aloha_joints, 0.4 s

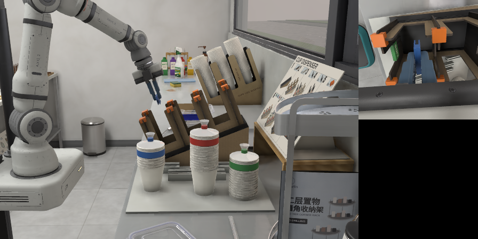R joints -41 5 115 -16 45 -41, 444 278 256, 33 2 -94, 94 4 33, 8. Torso joints 556. Camera 602 -1214 573, -5 96 -26, 100 5 -1
[-0.722, 0.095, 2.005, -0.285, 0.792, -0.716, 0.08, 0.556]

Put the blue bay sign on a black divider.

[-0.621, 0.164, 2.063, -0.371, 0.613, -0.720, 0.00, 0.556]
